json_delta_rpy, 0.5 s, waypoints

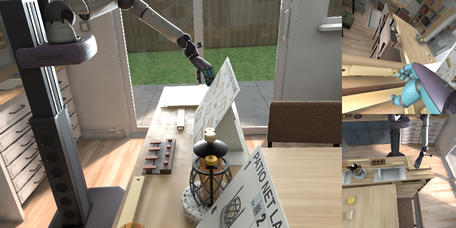R 667 170 95, 1 0 -100, 77 -64 1, 52, tips 15 13 124, 21 80 126, 4 81 126, -13 81 121, -28 83 109. Base. Camera 518 -1178 552, -3 91 -42, 100 0 -7

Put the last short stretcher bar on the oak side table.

{"arm": {"position": {"x": 67.6, "y": 39.2, "z": -20.6}, "rotation": {"roll": -0.3, "pitch": 0.6, "yaw": 27.1}, "thumb": {"thumb_x": 0.2, "thumb_y": -0.7, "thumb_z": 0.0}, "index": {"index_x": 0.0, "index_y": -0.2, "index_z": 0.0}, "middle": {"middle_x": 0.1, "middle_y": 0.7, "middle_z": -0.8}, "ring": {"ring_x": 0.0, "ring_y": 0.2, "ring_z": 0.0}, "little": {"little_x": 0.1, "little_y": 0.1, "little_z": 0.0}}, "base": {"forward": 0.0, "left": -0.2, "turn_left": 0.0}}
